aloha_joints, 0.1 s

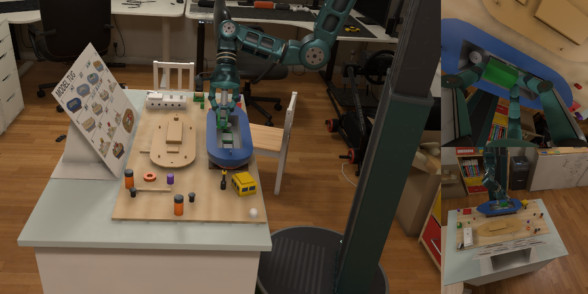R joints -7 9 95 43 -105 93, 405 119 129, -1 3 -100, 26 -96 -3, 40, tips 0 -62 153, 10 6 153, -10 6 154. Torso joints 808. Base. Camera 105 1292 716, 21 -84 -51, -96 -28 6
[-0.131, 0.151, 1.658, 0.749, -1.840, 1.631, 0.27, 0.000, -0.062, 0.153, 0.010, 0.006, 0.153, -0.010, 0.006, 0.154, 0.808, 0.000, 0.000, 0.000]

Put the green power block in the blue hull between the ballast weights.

[-0.036, 0.127, 1.667, 0.736, -1.913, 1.519, 0.17, 0.000, -0.048, 0.153, 0.006, 0.004, 0.151, -0.007, 0.004, 0.153, 0.808, 0.000, 0.000, 0.000]
